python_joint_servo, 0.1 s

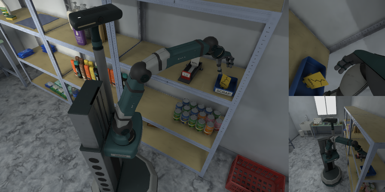R joints -29 14 72 45 -22, 605 300 157, 31 -9 -95, 68 72 16, 60, tips 15 9 124, 21 84 125, 4 85 125. Torso joints 504. Base. Camera 270 -601 768, -10 72 -69, 99 12 -2
arm.servo_j([-0.501, 0.251, 1.248, 0.791, -0.388])
arm.gripper.move(0.060)
arm.move_thumb(0.015, 0.009, 0.124)
arm.move_index(0.021, 0.084, 0.125)
arm.move_middle(0.004, 0.085, 0.125)
torso.move(0.504)
base.move(0.000, 0.000, 0.000)

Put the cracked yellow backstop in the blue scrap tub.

arm.servo_j([-0.501, 0.181, 1.313, 0.765, -0.375])
arm.move_middle(0.004, 0.085, 0.126)
